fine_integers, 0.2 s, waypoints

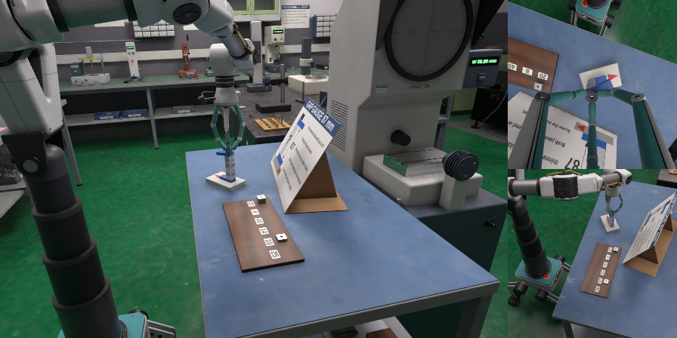R 502 171 145, 0 0 -100, 14 99 0, 22, tips 0 -19 199, 14 9 199, -14 8 199. Base. Camera 422 -883 498, 14 91 -38, 99 -17 -3
50240,17104,14474,-2232,-31334,33,2159,0,-1860,19947,1438,851,19913,-1416,804,19939,0,0,0

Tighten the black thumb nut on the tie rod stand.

50170,17085,14403,-379,-31402,19,2585,0,-2166,19946,1633,947,19913,-1724,951,19940,-2,40,1
